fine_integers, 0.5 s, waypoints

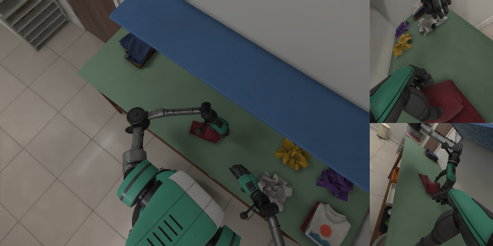R 368 -145 109, 10 24 -97, 40 88 26, 96, tips 15 -12 123, 21 106 124, 4 107 125, -13 107 121, -28 104 102. L 515 80 62, -1 6 -100, -15 99 6, 56, tips 15 -11 124, 21 -82 125, 4 -82 125, -13 -83 122, -28 -85 109. Base. Camera 195 48 1219, 21 17 -96, 61 -79 0
36835,-14522,10889,6435,30006,3974,9600,1520,-1205,12295,2094,10581,12417,448,10707,12507,-1259,10698,12144,-2821,10431,10226,51478,7982,6155,2309,-31235,-950,5582,1495,-1150,12442,2079,-8217,12546,425,-8246,12524,-1265,-8274,12168,-2793,-8489,10909,0,0,0

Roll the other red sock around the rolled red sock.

36826,-14497,10888,6434,30007,3976,9600,1512,-1215,12291,2086,10581,12435,442,10686,12511,-1278,10787,12199,-2820,10433,10238,51415,7995,2953,2327,-31268,-903,5647,1503,-1090,12442,2076,-8234,12547,428,-8262,12527,-1261,-8319,12169,-2776,-8431,10909,16,-10,0
